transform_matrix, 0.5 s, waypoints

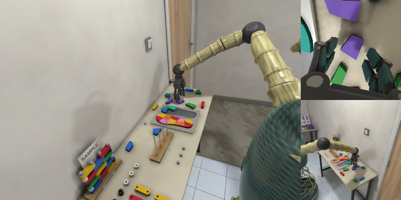R 737 -458 65, -1 0 -100, -5 -100 0, 67. Base. Camera 209 487 730, 57 -63 -53, -79 -61 -12
matrix: 0.999 -0.049 -0.012 0.737 -0.049 -0.999 -0.001 -0.458 -0.012 0.002 -1.000 0.065; gripper: 0.067
base: 0.000 0.000 0.000

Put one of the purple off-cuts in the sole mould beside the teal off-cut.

matrix: 0.999 -0.049 -0.012 0.739 -0.049 -0.999 -0.001 -0.457 -0.011 0.002 -1.000 0.048; gripper: 0.063
